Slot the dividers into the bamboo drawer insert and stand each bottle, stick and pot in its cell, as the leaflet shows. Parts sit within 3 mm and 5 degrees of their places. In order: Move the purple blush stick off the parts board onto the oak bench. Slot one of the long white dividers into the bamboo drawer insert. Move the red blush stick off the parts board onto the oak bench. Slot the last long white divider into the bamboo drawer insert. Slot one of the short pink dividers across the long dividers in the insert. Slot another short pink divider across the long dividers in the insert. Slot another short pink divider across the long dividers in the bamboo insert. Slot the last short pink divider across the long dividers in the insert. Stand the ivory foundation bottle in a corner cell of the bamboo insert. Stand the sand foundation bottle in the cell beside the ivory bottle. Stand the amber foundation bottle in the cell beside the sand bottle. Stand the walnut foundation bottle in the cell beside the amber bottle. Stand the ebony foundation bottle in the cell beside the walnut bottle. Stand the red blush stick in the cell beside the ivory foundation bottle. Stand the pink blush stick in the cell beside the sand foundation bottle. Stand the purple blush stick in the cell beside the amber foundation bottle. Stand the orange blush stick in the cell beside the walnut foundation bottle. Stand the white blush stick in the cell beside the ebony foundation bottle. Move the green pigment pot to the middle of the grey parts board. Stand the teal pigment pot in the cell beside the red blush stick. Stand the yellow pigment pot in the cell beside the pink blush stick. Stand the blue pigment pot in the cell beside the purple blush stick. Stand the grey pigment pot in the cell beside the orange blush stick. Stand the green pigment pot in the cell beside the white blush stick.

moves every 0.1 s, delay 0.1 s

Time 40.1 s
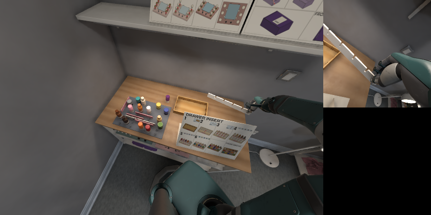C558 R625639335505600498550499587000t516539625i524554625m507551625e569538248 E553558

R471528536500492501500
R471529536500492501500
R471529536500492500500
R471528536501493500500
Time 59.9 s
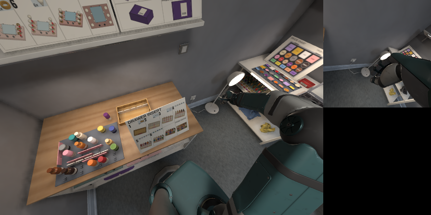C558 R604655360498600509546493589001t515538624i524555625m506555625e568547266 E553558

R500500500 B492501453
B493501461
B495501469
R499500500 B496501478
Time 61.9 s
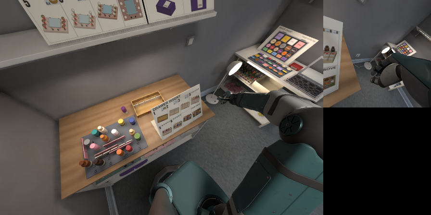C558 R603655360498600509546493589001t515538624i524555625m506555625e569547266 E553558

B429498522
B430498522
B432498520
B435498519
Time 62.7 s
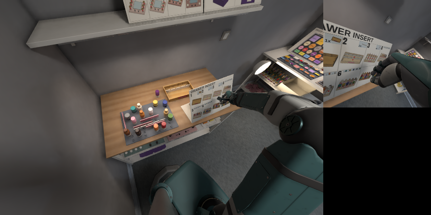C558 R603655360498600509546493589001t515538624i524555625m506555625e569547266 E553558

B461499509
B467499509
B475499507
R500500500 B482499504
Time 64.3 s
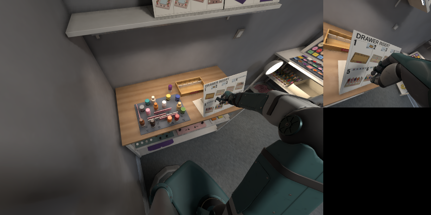C558 R600655360498600509544493590001t515538624i524555625m506555625e568547266 E553558

R454511500500492500500
R449512499500491500500
R448512499500490500500
R448512499500490500500
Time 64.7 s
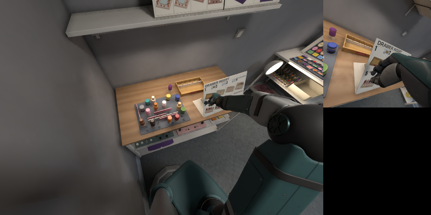C558 R581660359497600509533493594001t515538624i524555625m506555625e562546267 E553558

R448513499500490500500
R447513499500490500500
R447512500500490501500
R447512499500490501500
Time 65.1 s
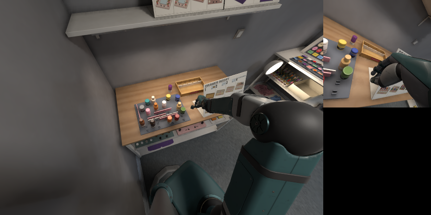C558 R559666359496600508518493598001t515538624i524555625m506555625e555547269 E553558

R447512499500490500500
R447513499500490500500
R447512499500490500500
R448512499500490500500
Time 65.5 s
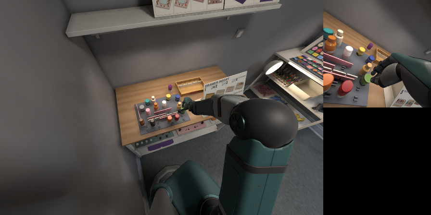C558 R537671358495600507502493600001t515538624i524555625m506555625e546550273 E553558

R448512499500490500500
R447512498500490500500
R447512499500490500500
R447512498500490500500
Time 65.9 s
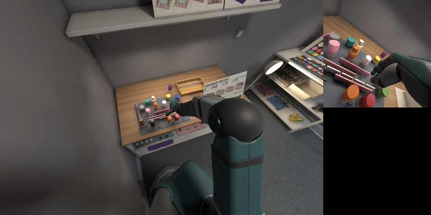C558 R515677358494600506487493599001t515538624i524555625m506555625e537554276 E553558

R447512498500490501500
R449512498500491501500
R453512498500492500500
R469513499500495500500
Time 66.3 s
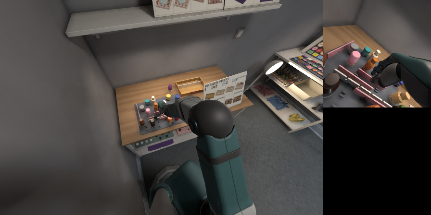C558 R493682357493600505473493596001t515538624i524555625m506555625e527559279 E553558

R486513499
R495510499501499501500
R498505499
R499502499500500500500
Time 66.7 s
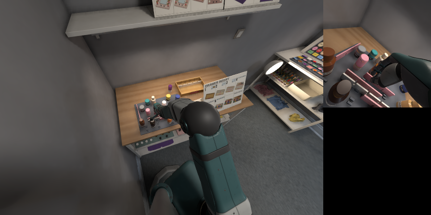C558 R487687357493600505469493595001t515538624i524555625m506555625e522564281 E553558

hold
hold
hold
R499508500
R499517501
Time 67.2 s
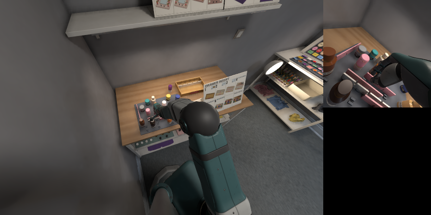C558 R487687357493600505469493595001t515538624i524555625m506555625e522565281 E553558

R499520501
R500519500
R500516499
R500512500
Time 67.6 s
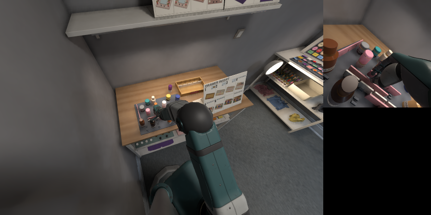C558 R486695357492600505469493595001t515538624i524555625m506555625e520570285 E553558

R500508500
R500505500
R501503500
hold
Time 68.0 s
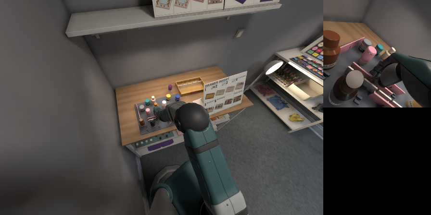C558 R486699357492600505469493595001t515538624i524555625m506555625e520573286 E553558

hold
Rm500501500
R499500499
R495500498500500501500
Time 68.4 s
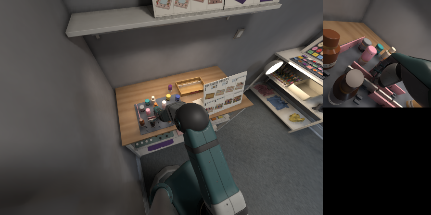C558 R486699357492600505469493595001t515538624i524555625m506555625e520574286 E553558

R491500497
R488500496499500502500
R487500496
R490499496
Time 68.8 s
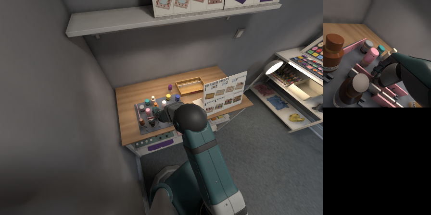C558 R483700356491599504469493595002t515538624i524555625m506556625e518574286 E553558

R494499497500500501500
R496500498
R496500499
hold
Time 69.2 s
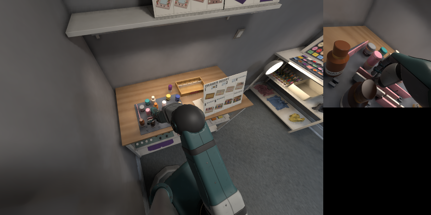C558 R480699355489599504469493595002t515538624i524555625m506556625e517574285 E553558

R499500500500500500500
hold
hold
Rt500498500i500502500m500502500
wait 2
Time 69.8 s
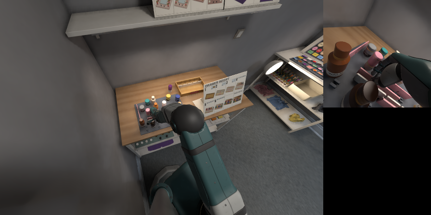C558 R479699355489599504469493595003t515538624i524556625m506556625e516574285 E553558

hold
R500499499
R500495499
R500490500
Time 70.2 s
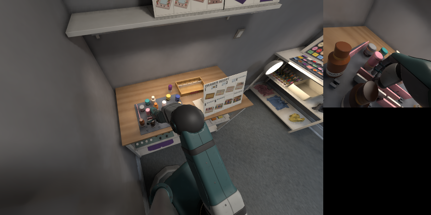C558 R479699355489599504469493595006t515536624i524557625m506558625e516574285 E553558

R501481500
R501474500
R500474500
R500480500
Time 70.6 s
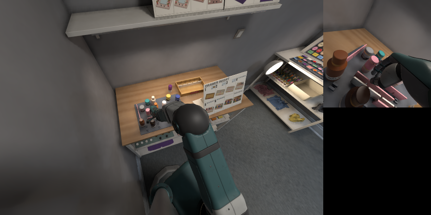C558 R479692355489599504469493595006t515536624i524557625m506558625e518568282 E553558

R500488500
R500494500
hold
hold
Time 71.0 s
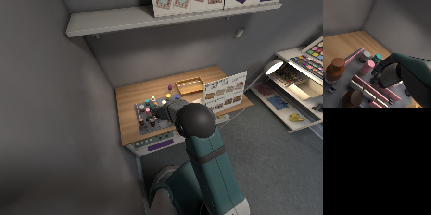C558 R479686355489599504469493595006t515536624i524557625m506558625e519564280 E553558

hold
hold
R503490499501500500500t500502500i500498500m500498500
R510483499502500500500t500505498i499498499m500498499
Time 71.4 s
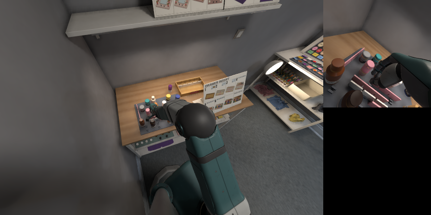C558 R479686355489599504469493595006t515536624i524557625m506558625e519564280 E553558

R525488497506500499500t500502500i499498500m500498500
R539498497510500498500t500505498i499497499m500498499
R546505496512501497500t501509497i499495498m500496498
R544508496511501496500t500498500i500501500m500501500
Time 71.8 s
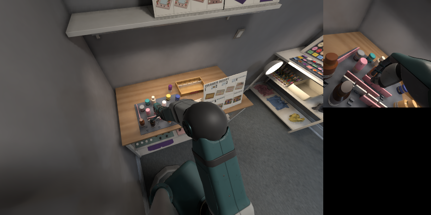C558 R489681354490599513469485594000t515540624i523555625m506555625e524559278 E553558

R528511498507501497500t500501500i500499500m500499500
R512513500t500498501i500500501m500501501
R504510500t501505498i500497499m500498499
R502505500t500497501i501502500m500501501
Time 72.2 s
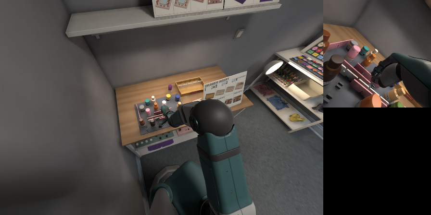C558 R501686354494597523470476592000t515542623i523553625m506554624e528561281 E553558

hold
Ri500502501
R500500500t500498501
hold
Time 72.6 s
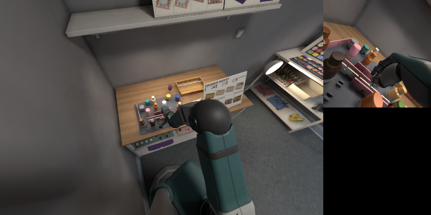C558 R502687354494597523470476592001t515539624i524555625m506555625e528562282 E553558

R500501500
R500509499
R500516499
R500519500
R500519500
